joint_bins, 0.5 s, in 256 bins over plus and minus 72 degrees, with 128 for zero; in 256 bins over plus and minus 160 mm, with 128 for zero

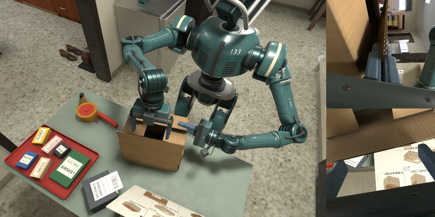R joints 101 18 -79 66 88 -98 35, 583 -94 319, 18 6 -98, -23 97 2, 110. L joints 50 39 -63 102 -44 37 -4, 438 -28 212, 0 -100 -8, -31 -8 95, 3. Torso joints 476. Base. Camera 889 70 893, -57 -24 -79, -44 89 6

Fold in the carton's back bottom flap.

123 136 125 144 123 139 133 254 128 128 128 128 128 128 128 0 128 128 128 128
